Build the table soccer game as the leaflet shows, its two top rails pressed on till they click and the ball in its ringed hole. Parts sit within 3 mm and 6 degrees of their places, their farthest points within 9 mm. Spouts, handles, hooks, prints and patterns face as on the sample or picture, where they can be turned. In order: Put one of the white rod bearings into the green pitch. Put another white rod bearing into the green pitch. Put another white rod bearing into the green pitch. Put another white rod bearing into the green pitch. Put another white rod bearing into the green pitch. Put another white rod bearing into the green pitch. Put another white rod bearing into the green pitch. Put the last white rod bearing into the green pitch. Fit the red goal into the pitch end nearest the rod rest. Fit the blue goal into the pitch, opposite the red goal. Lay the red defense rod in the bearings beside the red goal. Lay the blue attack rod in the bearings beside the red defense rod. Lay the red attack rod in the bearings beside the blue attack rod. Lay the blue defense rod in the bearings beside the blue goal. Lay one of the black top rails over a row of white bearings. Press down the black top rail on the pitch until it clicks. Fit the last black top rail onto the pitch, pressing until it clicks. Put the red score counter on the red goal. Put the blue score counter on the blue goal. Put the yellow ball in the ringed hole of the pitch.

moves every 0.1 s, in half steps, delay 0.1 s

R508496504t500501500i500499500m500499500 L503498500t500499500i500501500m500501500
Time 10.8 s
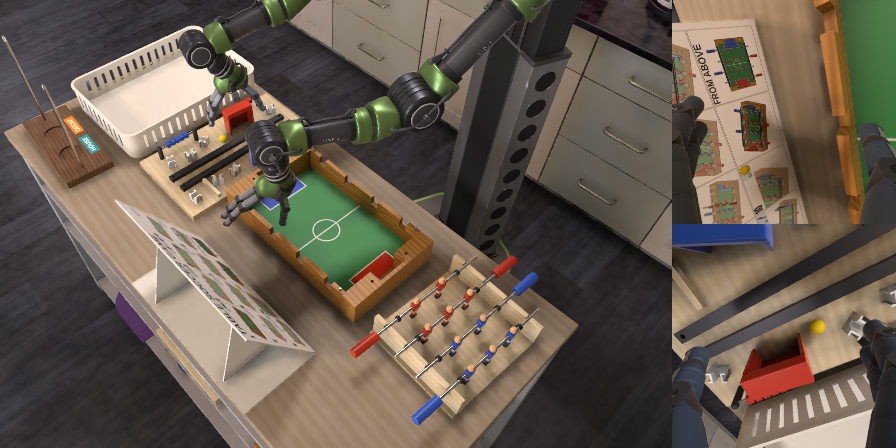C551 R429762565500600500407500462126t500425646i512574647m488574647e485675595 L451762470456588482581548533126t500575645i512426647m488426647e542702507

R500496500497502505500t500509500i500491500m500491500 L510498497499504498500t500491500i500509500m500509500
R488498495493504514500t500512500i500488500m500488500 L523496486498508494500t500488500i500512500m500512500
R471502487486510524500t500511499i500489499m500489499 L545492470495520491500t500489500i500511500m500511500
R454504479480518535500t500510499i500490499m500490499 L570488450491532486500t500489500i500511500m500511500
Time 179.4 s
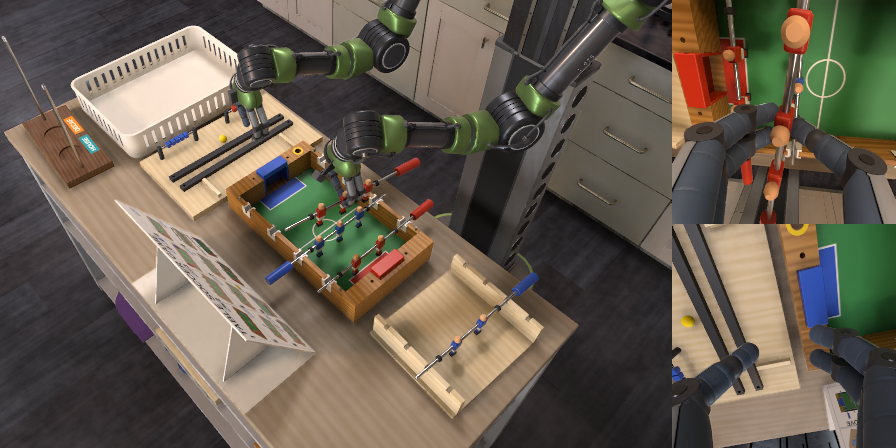C551 R445745531502600498559497419043t500470645i512530646m488529647e527705563 L499748480507599493435510575008t500512644i512488647m488487647e589700493

L418568584499492503500
L437576565
L460580545501496502500
L480570523
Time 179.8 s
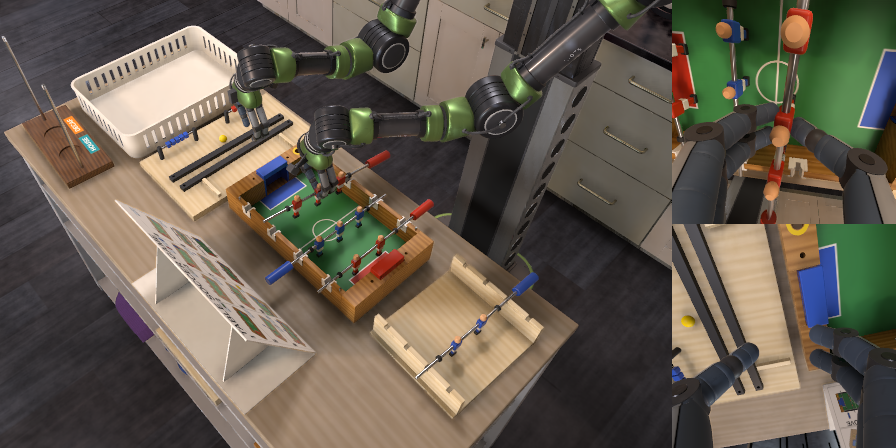C551 R445745531502600498559497419043t500470645i512530646m488529647e527705563 L486760493507599493432510573008t500512644i512488647m488487647e579693497

L494554508501498502500
L500532500t500478489m500522489
hold
hold
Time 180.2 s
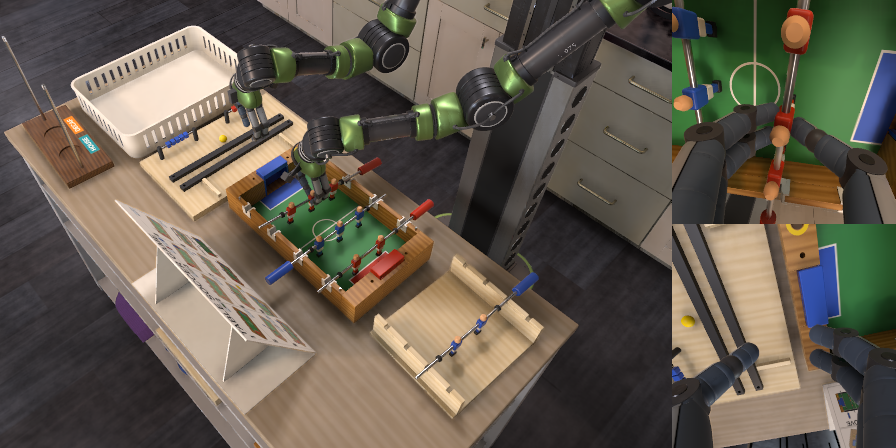C551 R445745531502600498559497419043t500470645i512530646m488529647e527705563 L484769495507600493431510572008t500512644i512488647m488487647e576691497

hold
hold
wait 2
L506496498
hold
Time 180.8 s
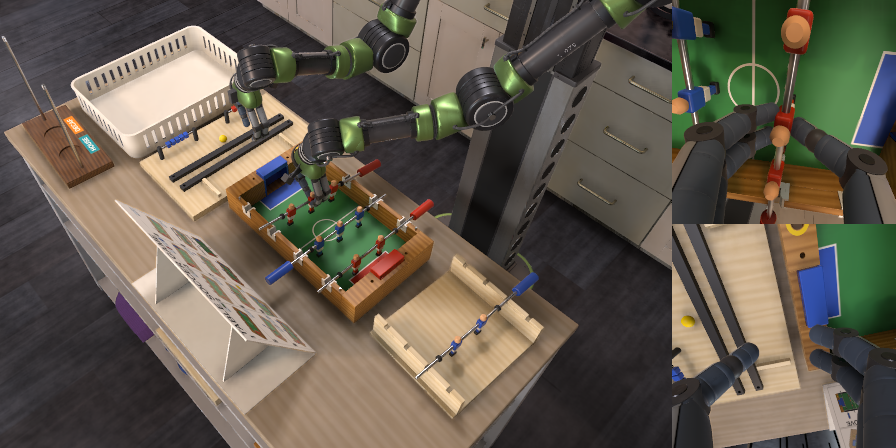C551 R445745531502600498559497419043t500470645i512530646m488529647e527705563 L484769495506600493431510572008t500512644i512488647m488487647e577691497

L506496498
hold
hold
hold
L503498501502496493500
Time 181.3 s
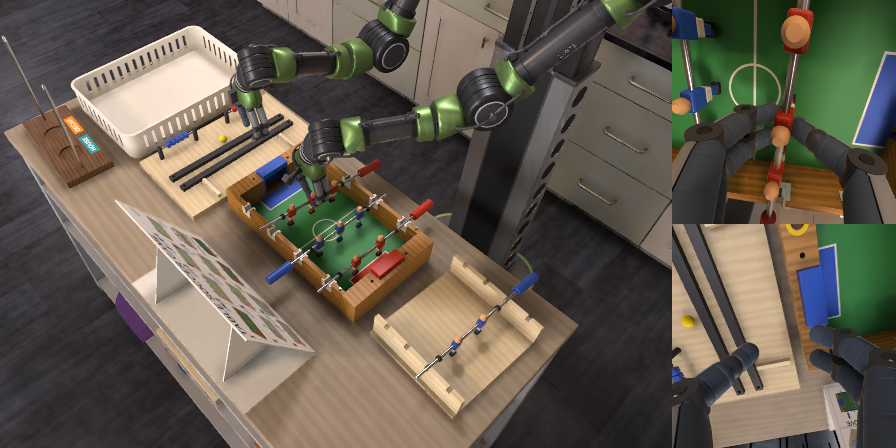C551 R445745531502600498559497419043t500470645i512530646m488529647e527705563 L484769495506600493431510572008t500512644i512488647m488487647e577692497

L503498501503494489500
L499498503503492484500
L501498502501492485500
L501496502501494489500
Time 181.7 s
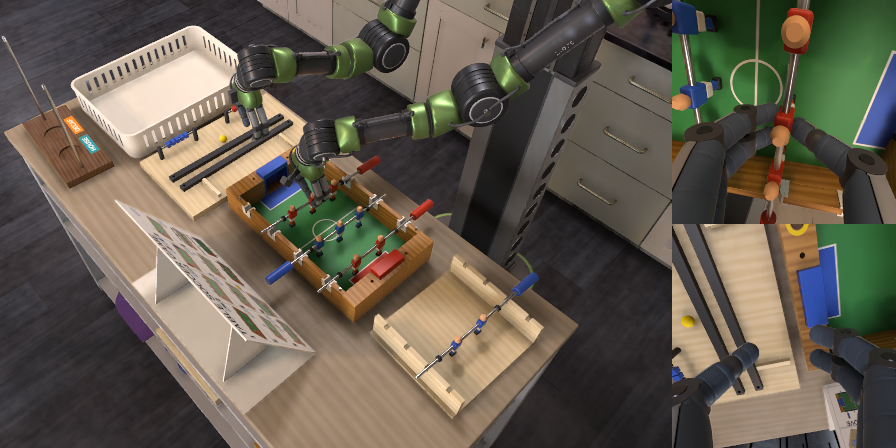C551 R445745531502600498559497419043t500470645i512530646m488529647e527705563 L484769495514599494429514569008t500512644i512488647m488487647e571686497

hold
L504496501
hold
hold
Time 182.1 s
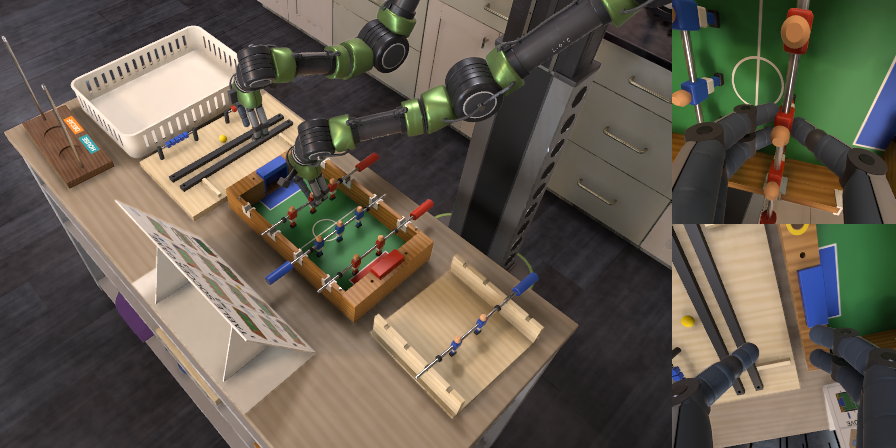C551 R445745531502600498559497419043t500470645i512530646m488529647e527705563 L484769495516599495429516568008t500512644i512488647m488487647e570685497

hold
Lm500522488
L504498501503500501500
L504502501
L504506501
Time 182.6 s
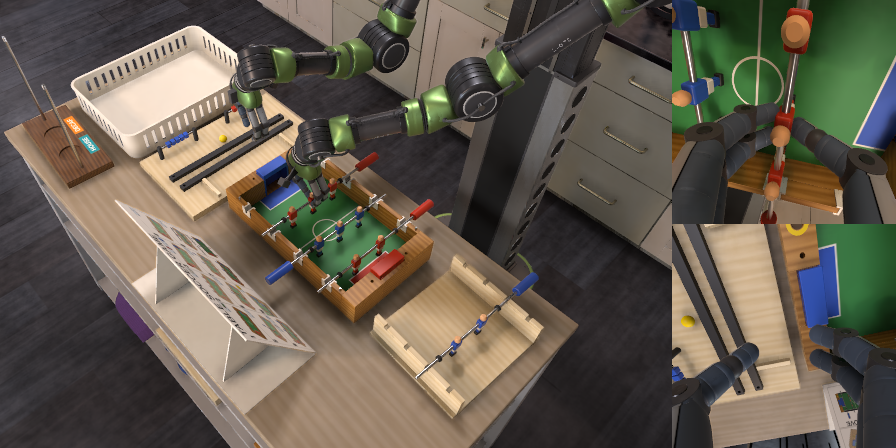C551 R445745531502600498559497419043t500470645i512530646m488529647e527705563 L484769495516599495429515568008t500512644i512488647m488487646e570685496

L504508501
L504510501
L504512501
L504512501
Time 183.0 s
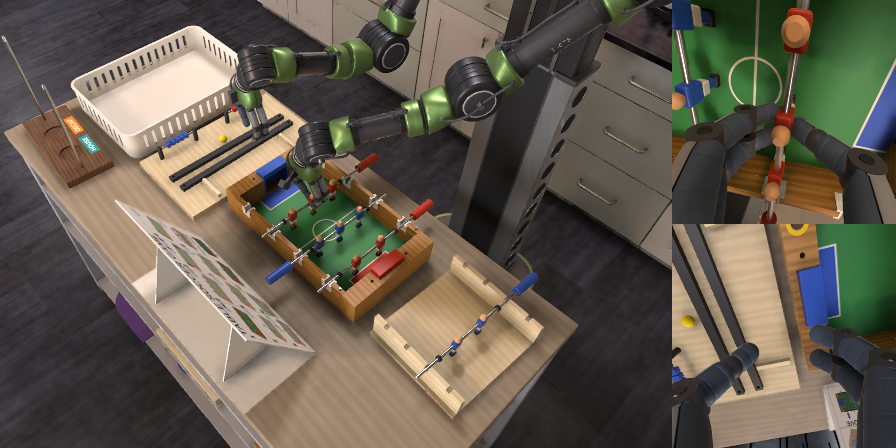C551 R445745531502600498559497419043t500470645i512530646m488529647e527705563 L484772495516599495428515568008t500512644i512488647m488487646e569683496

L504510501
L504510501
L504510501
L506510500
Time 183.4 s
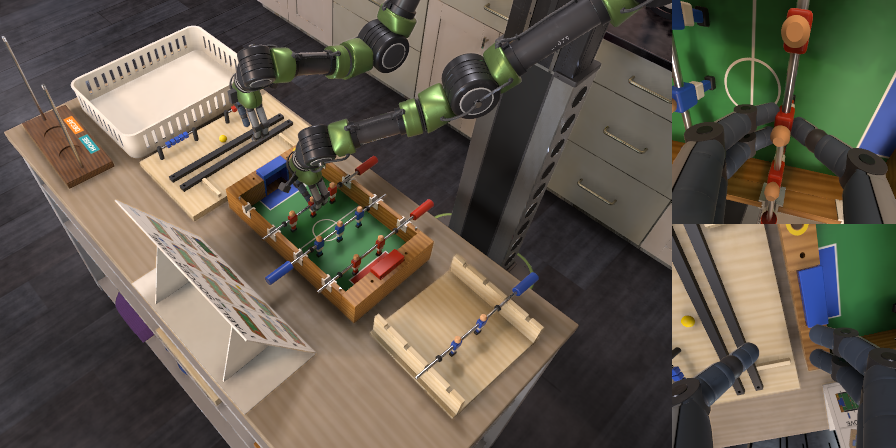C551 R445745531502600498559497419043t500470645i512530646m488529647e527705563 L484774495516599496428514568008t500512644i512488647m488487646e566681496

L504506501
hold
Lt500479490m500522488
L506498500
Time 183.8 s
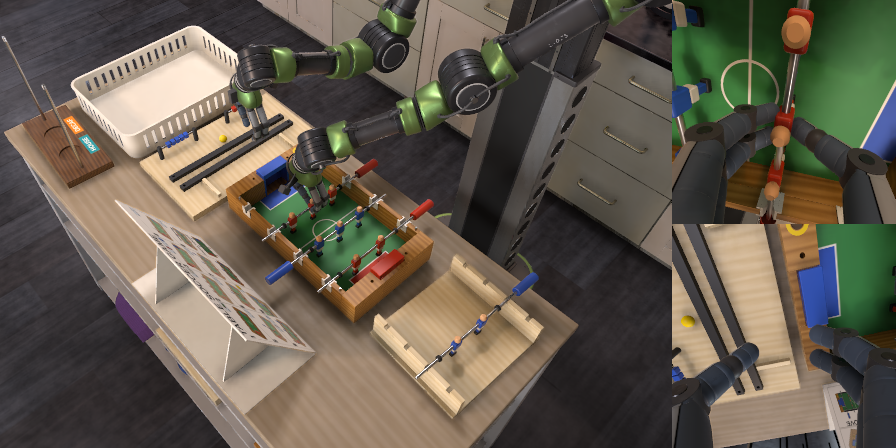C551 R445745531502600498559497419043t500470645i512530646m488529647e527705563 L484775495516599495429515568008t500512644i512488647m488487646e565679496

hold
hold
L504496501
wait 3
Lt500486494i500514494m500515493
Lt500497499i500503499m500504499
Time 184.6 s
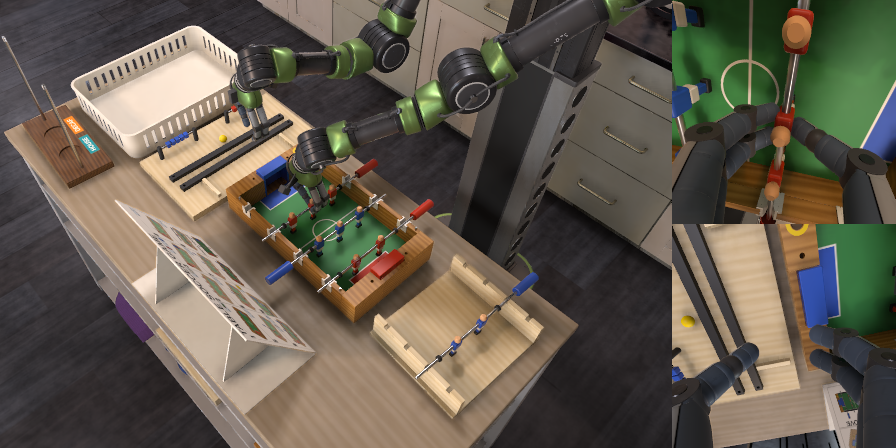C551 R445745531502600498559497419043t500470645i512530646m488529647e527705563 L484775495516599495429515568008t500513645i512488647m488487646e564679496

Lt500501500i500499500m500499500
Lt500502500i500498500m500498500
Lt500503500i500497500m500497500
Lt500505500i500495500m500496500
Lt500505500i500495499m500496499
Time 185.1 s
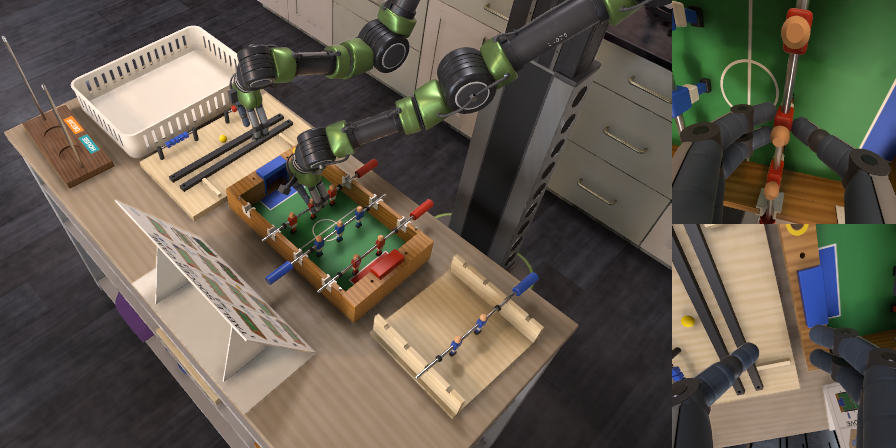C551 R445745531502600498559497419043t500470645i512530646m488529647e527705563 L483775495516599496429514568015t500516645i512484647m488484647e564678496

Li500497500
hold
L506498500m500499500
L506494500t500501501
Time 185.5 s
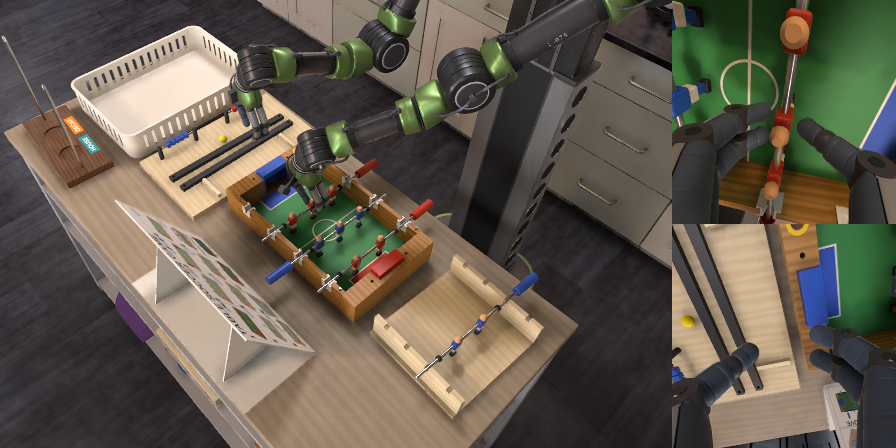C551 R445745531502600498559497419043t500470645i512530646m488529647e527705563 L484775495516599496429514568023t500520645i512480647m488480646e564678496

L506486500
L506470500
L506448500
L511430496
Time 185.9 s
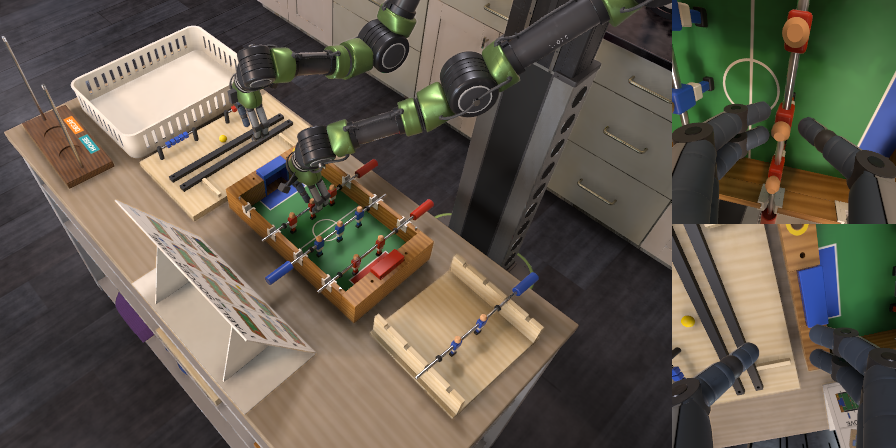C551 R445745531502600498559497419043t500470645i512530646m488529647e527705563 L484770495516599496429514568024t500521646i512480647m488480646e568683496

L527426485501502502500
L548436465501506502500
L576460442501510502500
L598480420501512502500
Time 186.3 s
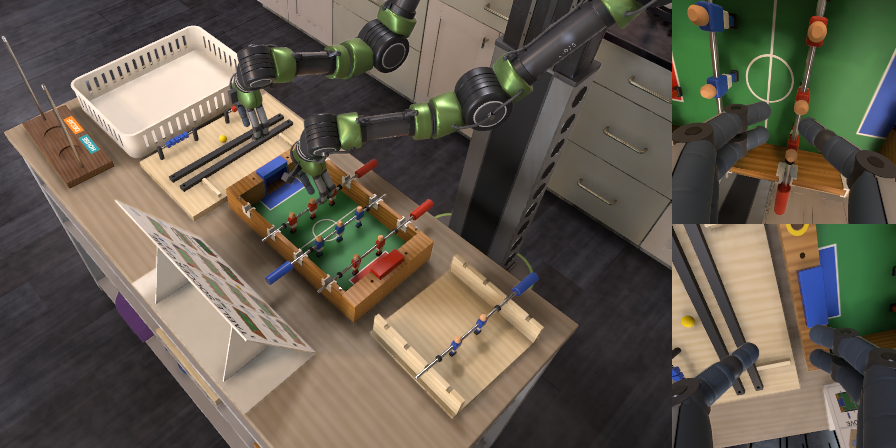C551 R445745531502600498559497419043t500470645i512530646m488529647e527705563 L489762491514599495430513570024t500521646i512480647m488480646e579693495

L614494406501512502500
L623500399501512502500
L626504396500512500500
L628504397500510500500
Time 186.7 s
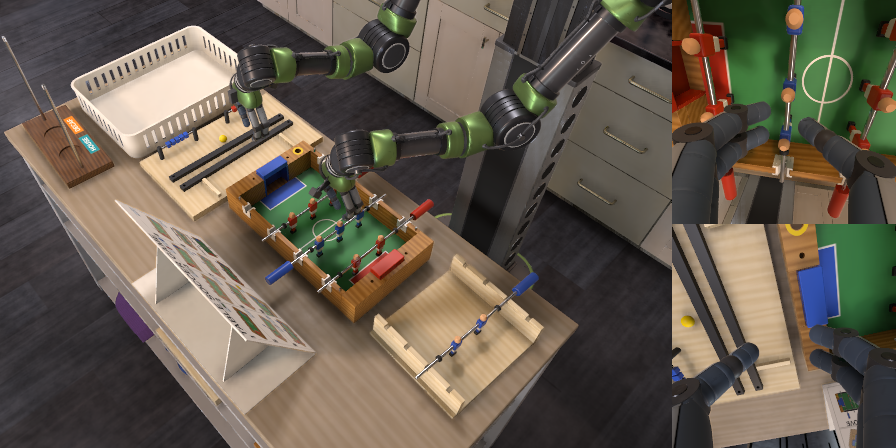C551 R445745531502600498559497419043t500470645i512530646m488529647e527705563 L508761475512599495435512575024t500521646i512480647m488480646e595703491

L626504398500508500500
L626504398499506503500
L626506396499506503500
L626506396
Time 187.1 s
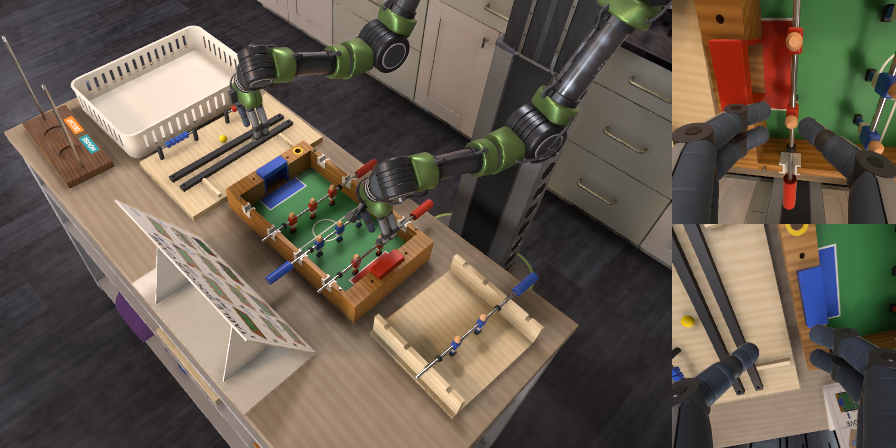C551 R445745531502600498559497419043t500470645i512530646m488529647e527705563 L528762458511599494438511578024t500521646i512480647m488480646e609708489

L626506396499502503500
L626504396
L626504396499498503500
L625504398
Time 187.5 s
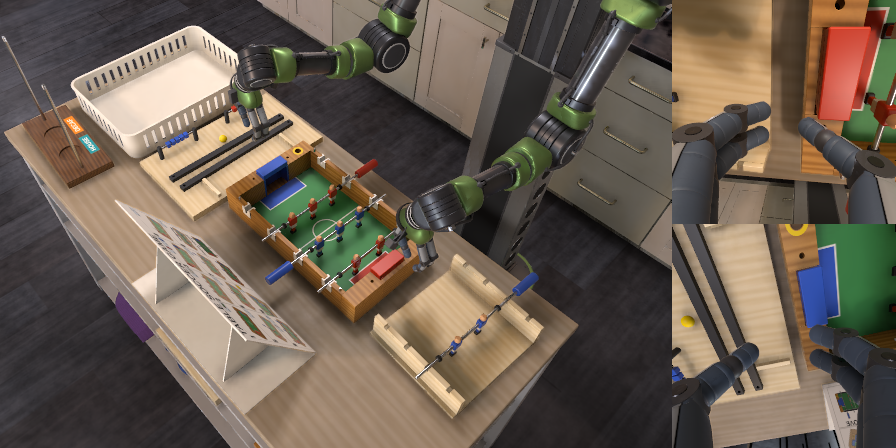C551 R445745531502600498559497419043t500470645i512530646m488529647e527705563 L550763438508599494438510578024t500521646i512480647m488480646e619711488

L625506398497496503500
L625504398
L621504399497496503500
L611504409
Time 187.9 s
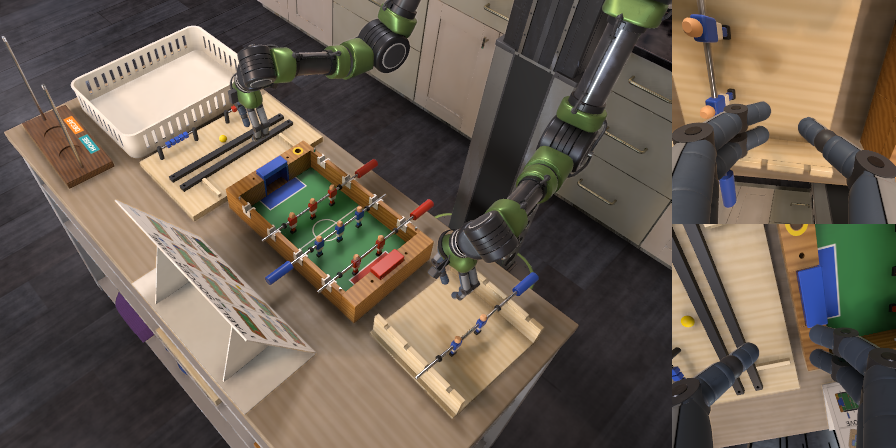C551 R445745531502600498559497419043t500470645i512530646m488529647e527705563 L570764422506600493436509577024t500521646i512480647m488480646e624711485

L590504426498496501500
L564502450
L537500473
L517498488
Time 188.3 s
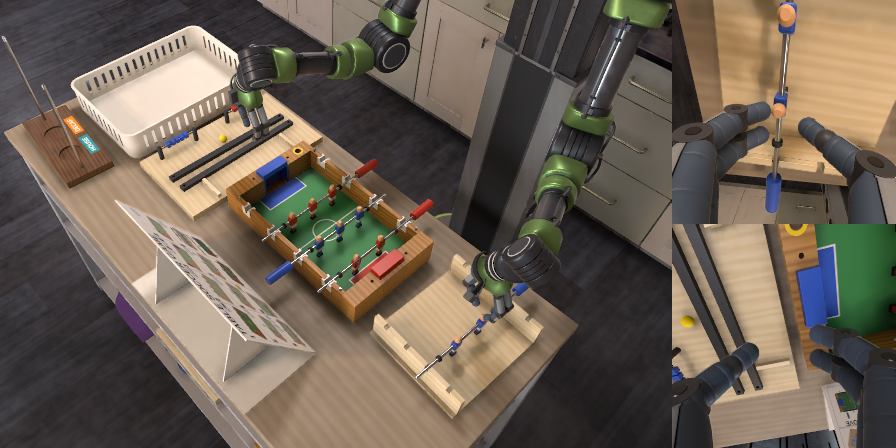C551 R445745531502600498559497419043t500470645i512530646m488529647e527705563 L580765414506600493435509576024t500521646i512480647m488480646e626711482

hold
hold
hold
hold
hold
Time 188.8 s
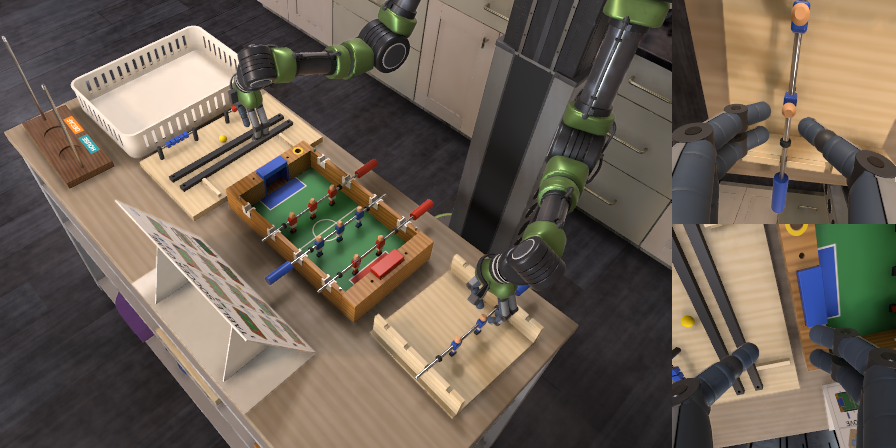C551 R445745531502600498559497419043t500470645i512530646m488529647e527705563 L580765413507600493435510576024t500521646i512480647m488480646e626711482

L499500503
hold
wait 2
L501504502
L501512502
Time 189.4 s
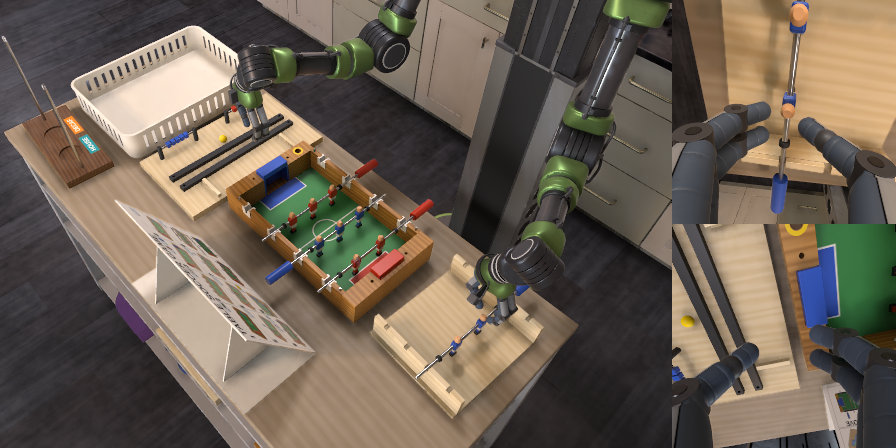C551 R445745531502600498559497419043t500470645i512530646m488529647e527705563 L580765413507600493435510576024t500521646i512480647m488480646e626711482

L501526502
L501536502
L501544502
L501544502
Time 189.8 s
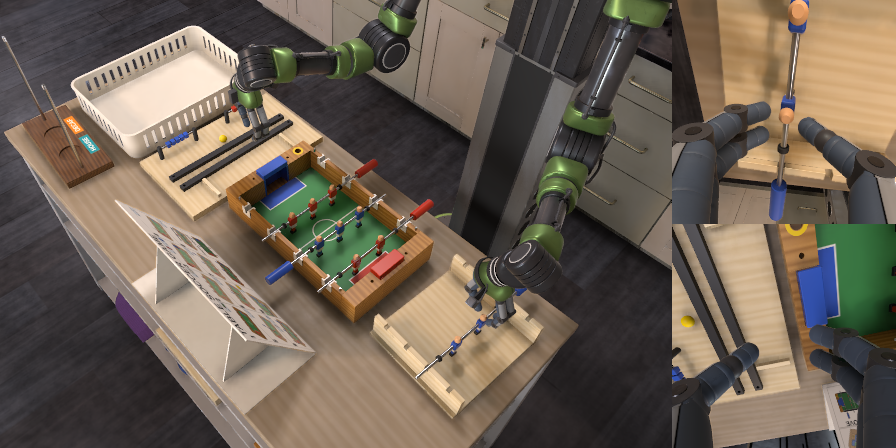C551 R445745531502600498559497419043t500470645i512530646m488529647e527705563 L580769413507600493435510575024t500521646i512480647m488480646e626711482

L501538502
L501528502
hold
L501506502498500501500
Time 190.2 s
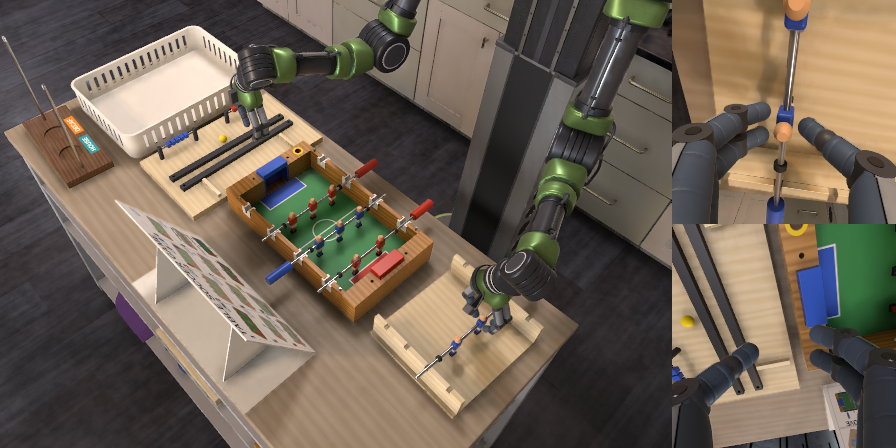C551 R445745531502600498559497419043t500470645i512530646m488529647e527705563 L580775413507600493435510576024t500521646i512480647m488480646e626710481

hold
hold
hold
Lt500495500i500505500m500503501
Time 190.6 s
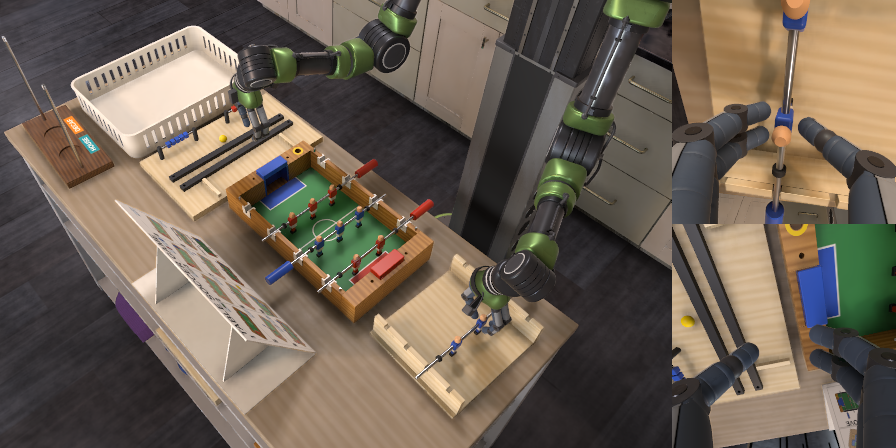C551 R445745531502600498559497419043t500470645i512530646m488529647e527705563 L580776413507599492435510575024t500521646i512480647m488480646e626711482

Lt500494500i500506500m500504501
Lt500494500i500506500m500505500
Lt500494500i500506500m500506500
Lt500494500i500506500m500506500
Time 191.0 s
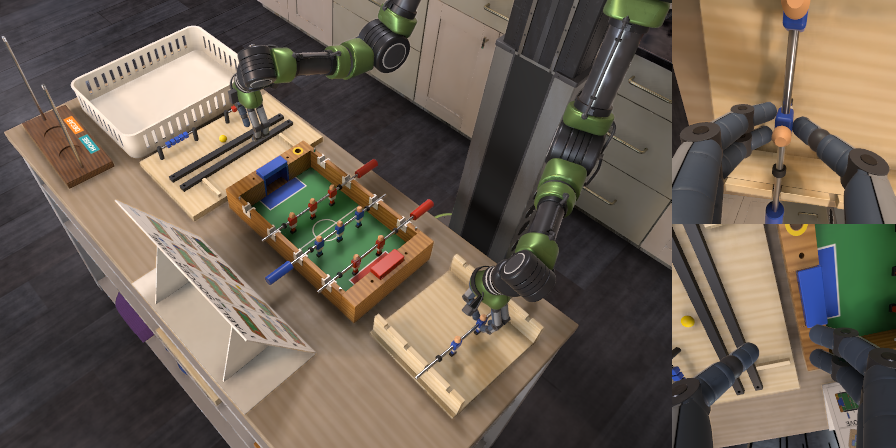C551 R445745531502600498559497419043t500470645i512530646m488529647e527705563 L580776413507599492435510575012t500515646i512486648m488485647e626711482

Lt500500499i500501499m500506499
L503500501t500493497i500506497m500505498
Lt500483492i500513494m500511495
Lt500474486i500520491m500517491
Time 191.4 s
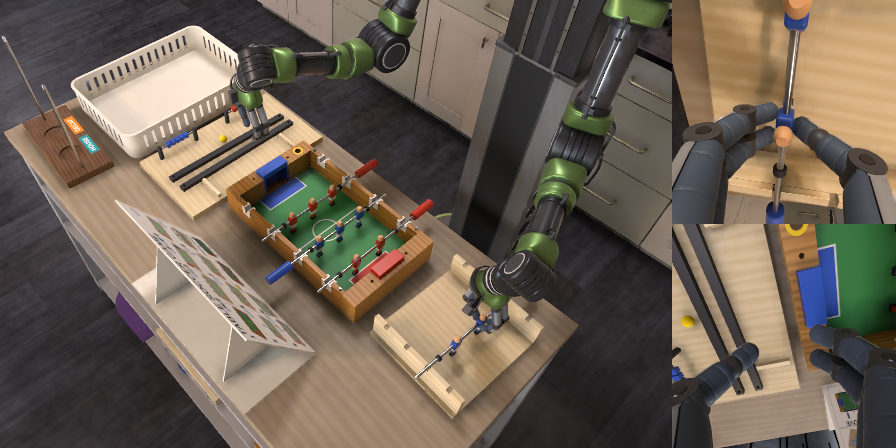C551 R445745531502600498559497419043t500470645i512530646m488529647e527705563 L580776413507599492435510575010t500514646i512487647m488487647e626711482

Lt500473485i500521490m500519491
L501496502
L501486502t500475487m500520491
L501474502i500522490
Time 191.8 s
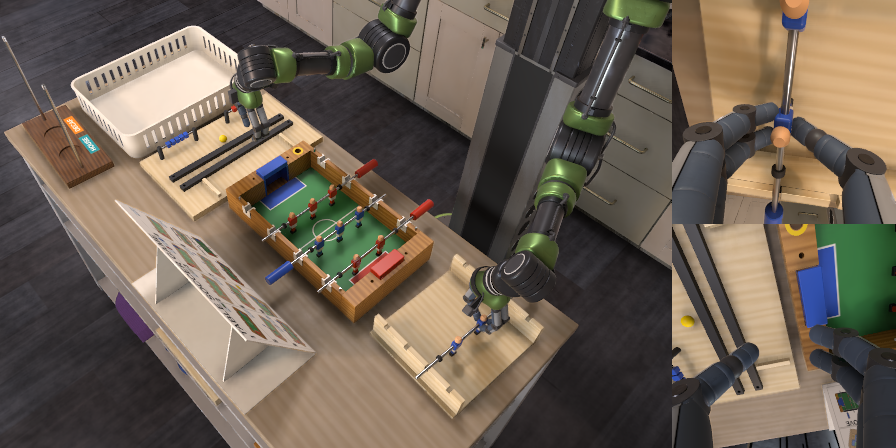C551 R445745531502600498559497419043t500470645i512530646m488529647e527705563 L580776413507599492435510575008t500512645i512487647m488487646e626711482

L499450503499502503500
L492430502495508504500
L478410505488520508500
L463400508479534513500
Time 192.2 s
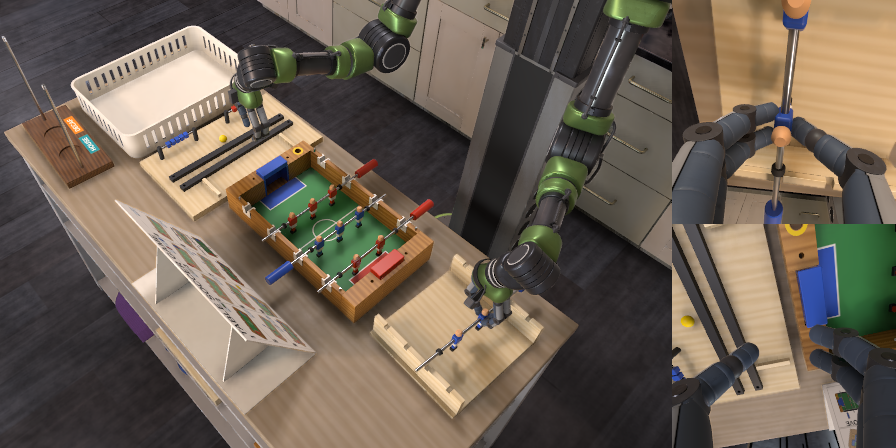C551 R445745531502600498559497419043t500470645i512530646m488529647e527705563 L578766413504599489438511578008t500512645i512487647m488487647e626711483

L447398513470548518500
L435404519463558521500
L427420522459564522500
L422434525458568518500
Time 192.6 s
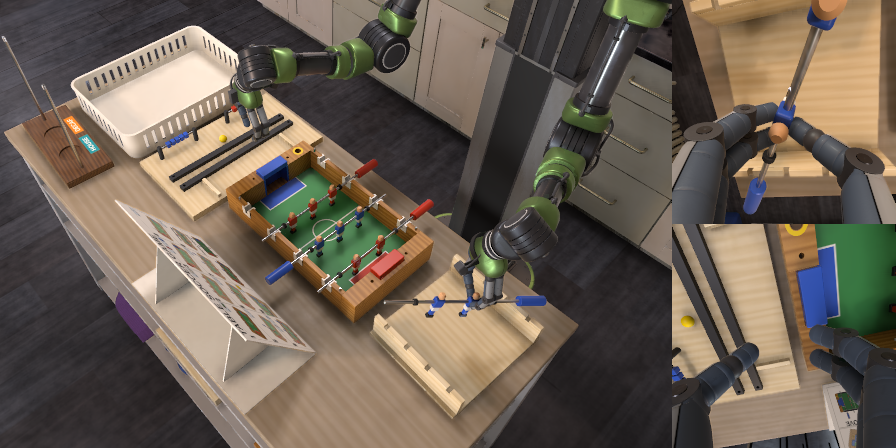C551 R445745531502600498559497419043t500470645i512530646m488529647e527705563 L568751415488595472461521590005t500511644i512487647m488489646e627712487

L420456531460570513500
L414470534463574508500
L412484541465576503500
L412492546468576498500
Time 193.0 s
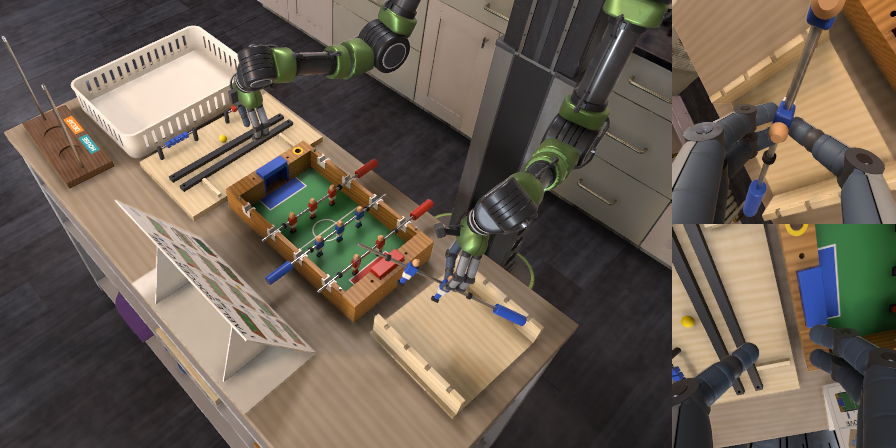C551 R445745531502600498559497419043t500470645i512530646m488529647e527705563 L554745420469587461497540591005t500511644i512487647m488489646e625712490

L411496550468576494500
L412498552468576492500
L413498556469578489500
L414498558468578487500t500478488i500523489m500517492
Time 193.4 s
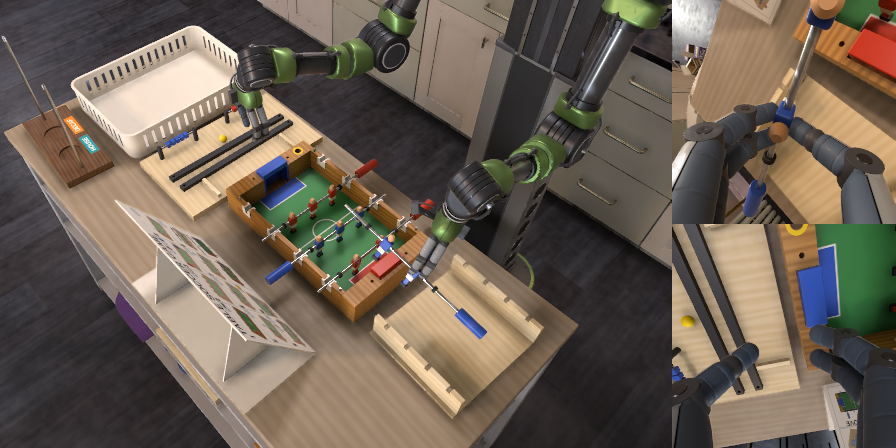C551 R445745531502600498559497419043t500470645i512530646m488529647e527705563 L539745428455581462536555575005t500511644i512487647m488489646e621712490

L414498560470576487500
L415496562470576485500
L417498563471576482500
L418496565472576480500
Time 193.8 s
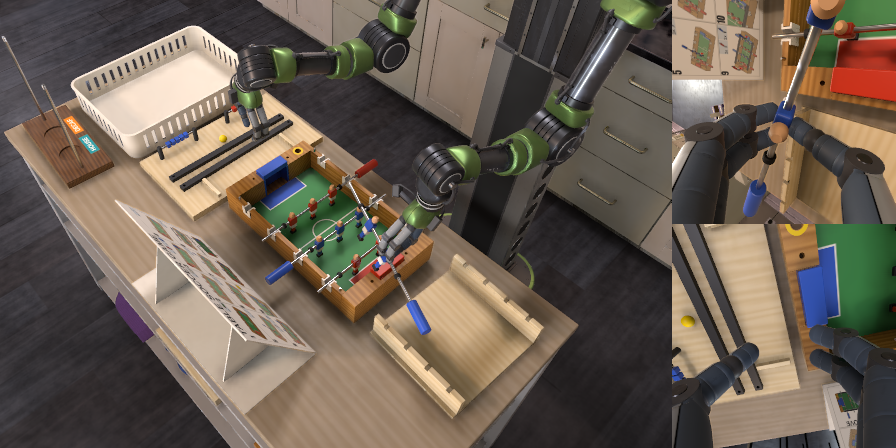C551 R445745531502600498559497419043t500470645i512530646m488529647e527705563 L524745437448580470567560543005t500511644i512488647m488489646e614710491

L421498566474576477500
L422496565475576476500
L428498563479574473500
L433498564481574468500
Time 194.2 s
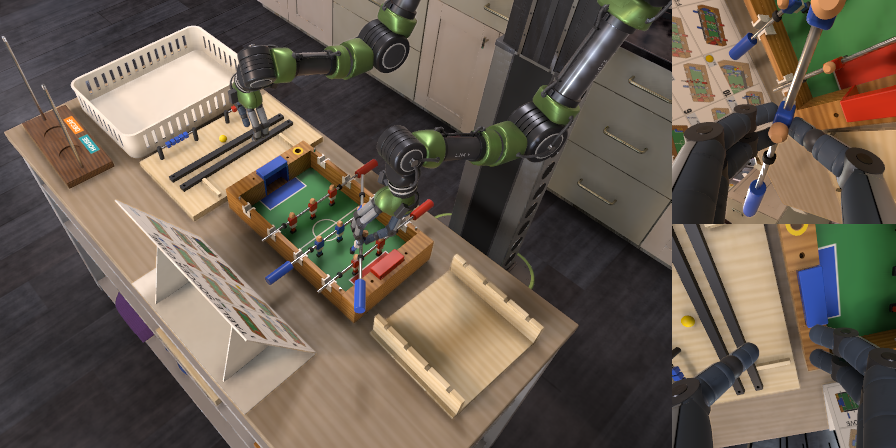C551 R445745531502600498559497419043t500470645i512530646m488529647e527705563 L510745449449584483586551496005t500511644i512488647m488489646e604707491

L439498564486572465500
L445500562489572461500
L450504559493570458500
L455506557496570455500
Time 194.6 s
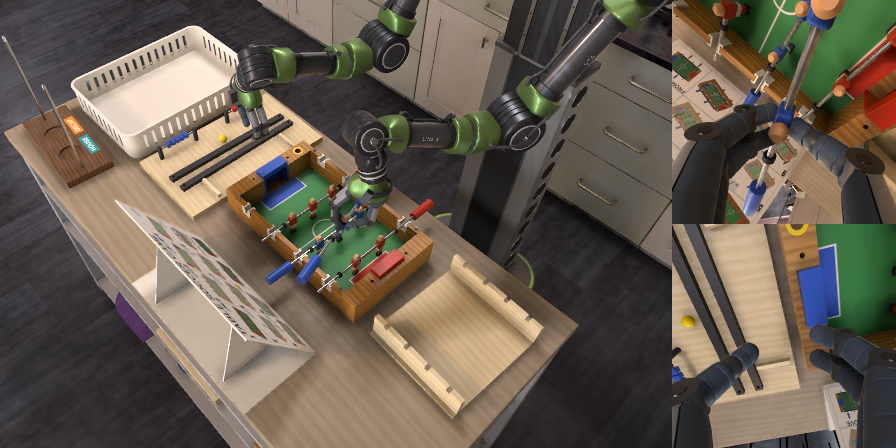C551 R445745531502600498559497419043t500470645i512530646m488529647e527705563 L501746458462592494587533463005t500511644i512488647m488489646e590700492

L460510553502566455500
L467510549505560456500
L477508539507548462500
L488506527505534471500
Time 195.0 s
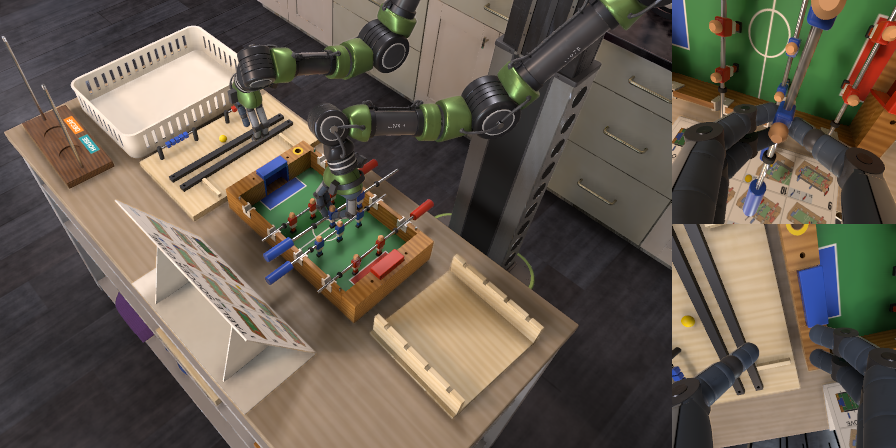C551 R445745531502600498559497419043t500470645i512530646m488529647e527705563 L496748467486599505574514435005t500511644i512488647m488489646e576690493

L495502516503520484500
L501500508502510493500
L503496503
hold
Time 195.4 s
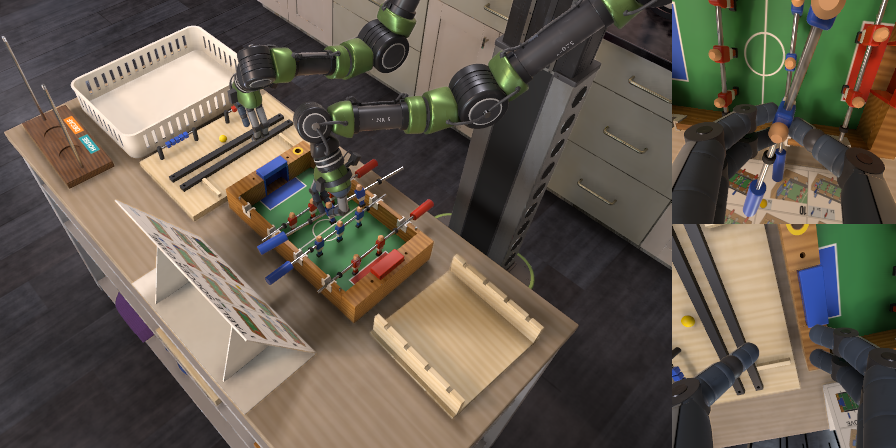C551 R445745531502600498559497419043t500470645i512530646m488529647e527705563 L495749469494600507569509428005t500511644i512488647m488489646e572686493

hold
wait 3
L506498498
Lt500479489i500524488
hold
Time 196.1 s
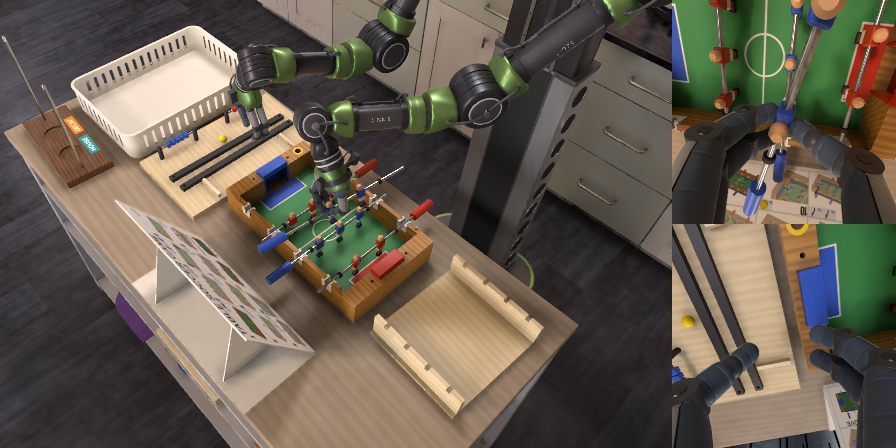C551 R445745531502600498559497419043t500470645i512530646m488529647e527705563 L495749469494600507569510428005t500511644i512488647m488489646e572686493

hold
hold
hold
B500494500
B500484500
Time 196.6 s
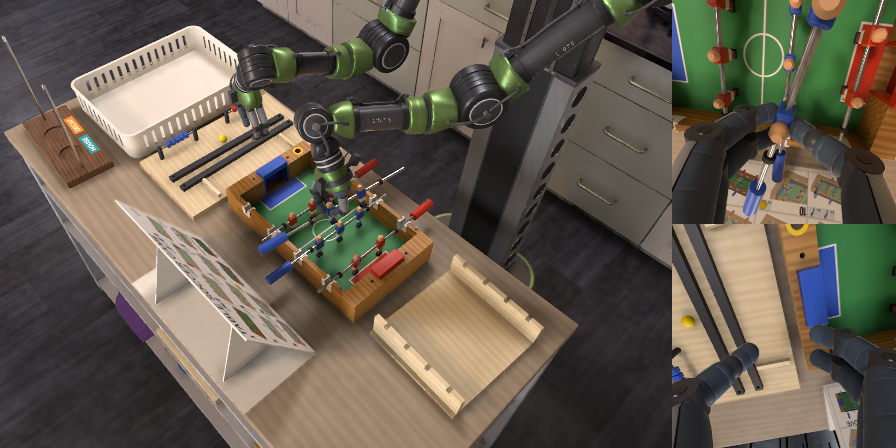C551 R445745531502600498559497419043t500470645i512530646m488529647e526705564 L495749469494600507569510428005t500511644i512488647m488489646e571686494

B500472501
B500462501
B500453500
B500448500
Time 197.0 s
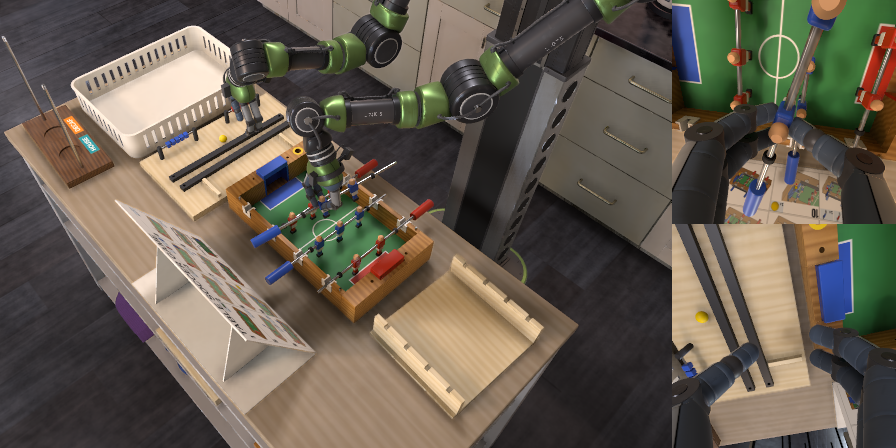C551 R437745539501600498559498419043t500470645i512530646m488529647e516705575 L487749477493599508569510429005t500511644i512488647m488489646e561686505

B500446500
B500447500
B500450500
B500456501
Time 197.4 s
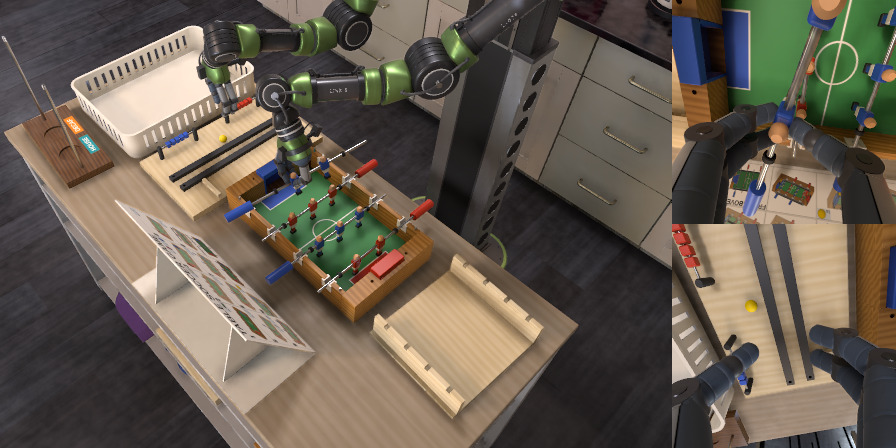C551 R419745558502600497559497419043t500470645i512530646m488529647e500705591 L469749495494600507569509428005t500511644i512488647m488489646e545686521

B500464501
B500473500
B500484500
hold
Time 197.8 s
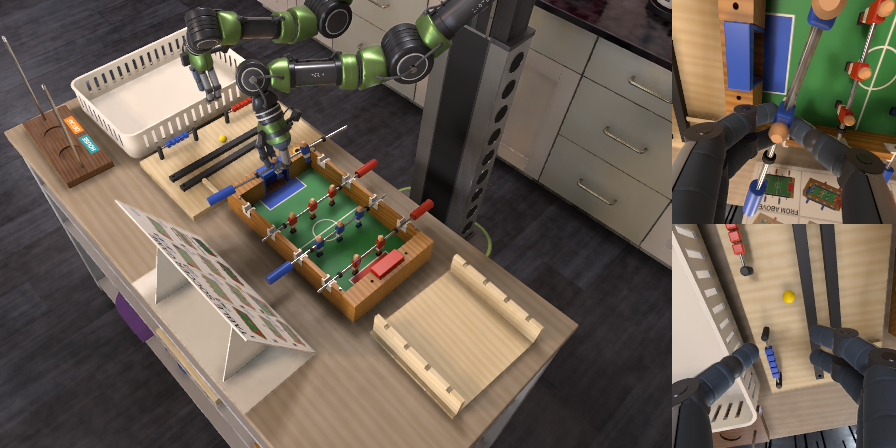C551 R409745568502600497559497420043t500470645i512530646m488529647e491705600 L459749506494600507569509429005t500511644i512488647m488489646e537687530

hold
hold
hold
hold
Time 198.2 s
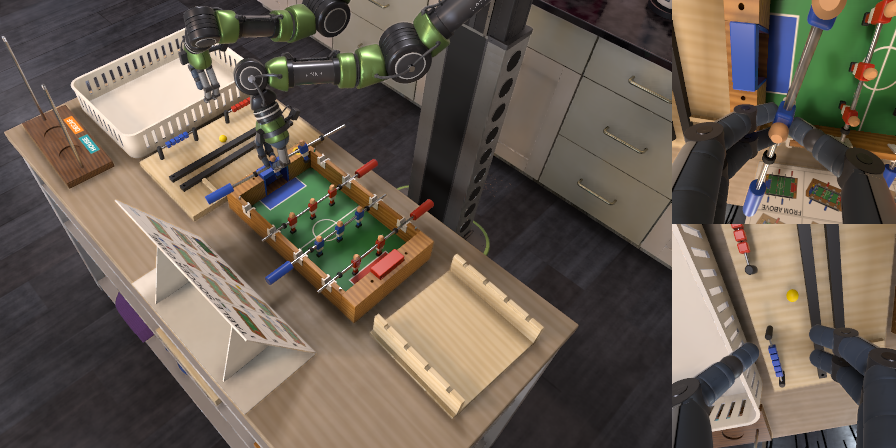C551 R410745567502600498559497420043t500470645i512530646m488529647e491705600 L460749504493600507569510429005t500511644i512488647m488489646e537686530

R498500507500500500500
hold
hold
hold
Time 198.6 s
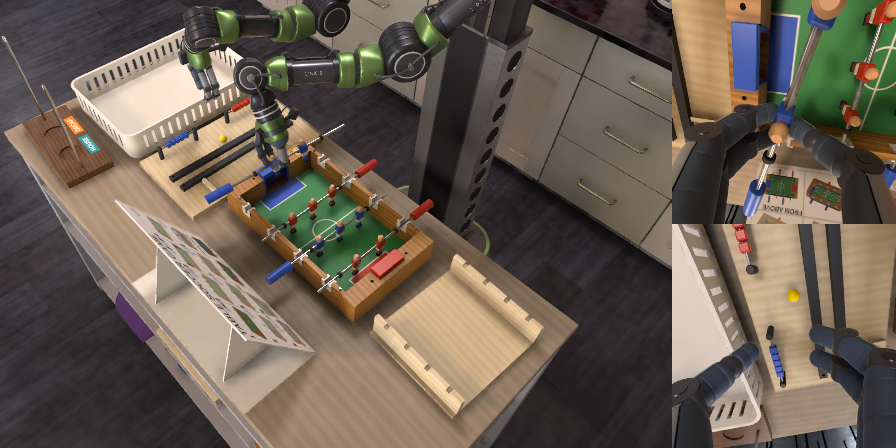C551 R409745568502600498559497420043t500470645i512530646m488529647e491705600 L459749506494600507569509429005t500511644i512488647m488489646e536686530

Lt500479490i500524487
hold
hold
hold
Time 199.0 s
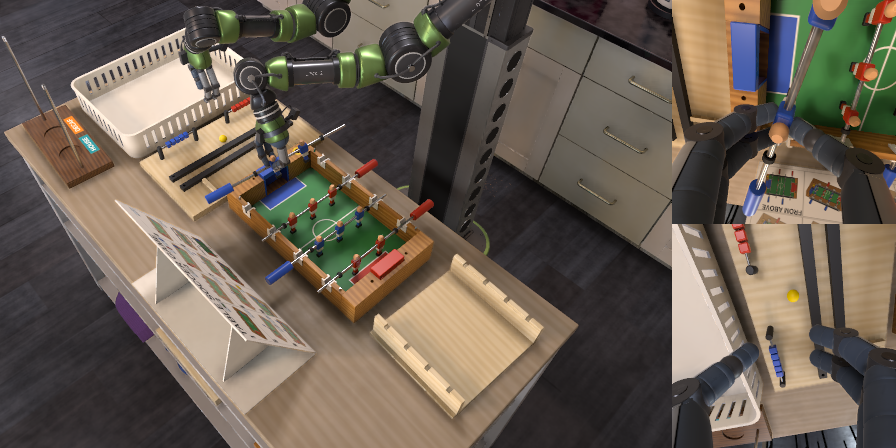C551 R410745567502600498559497420043t500470645i512530646m488529647e491705600 L460749505494600507569510429005t500511645i512488647m488490646e536686530

hold
R504506501e497506497 L504504501e497504497
R504520499e497522497 L506520498e497520497
R504538499e497538497 L506540498e497536497
